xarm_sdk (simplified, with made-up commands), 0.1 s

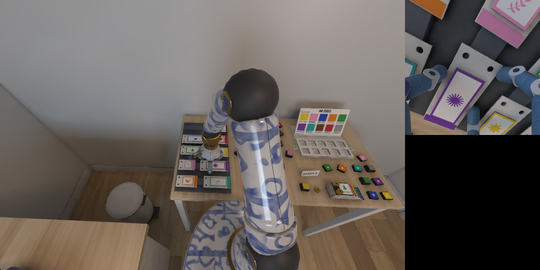R 423 128 20, 0 0 -100, 100 -1 0, 68, tips 0 -44 146, 35 22 146, -35 22 146. Base. Camera 16 153 742, 62 1 -78, 2 -100 0
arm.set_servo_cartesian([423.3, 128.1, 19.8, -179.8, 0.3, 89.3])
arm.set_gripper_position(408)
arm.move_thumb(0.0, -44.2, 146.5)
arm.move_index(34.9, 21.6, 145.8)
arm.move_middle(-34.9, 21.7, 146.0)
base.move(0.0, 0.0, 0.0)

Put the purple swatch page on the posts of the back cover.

arm.set_servo_cartesian([423.4, 128.2, 25.5, -179.8, 0.3, 89.2])
arm.set_gripper_position(318)
arm.move_thumb(0.0, -37.7, 145.3)
arm.move_index(33.9, 16.6, 145.9)
arm.move_middle(-32.9, 14.8, 145.0)
base.move(-0.2, -0.1, 0.0)
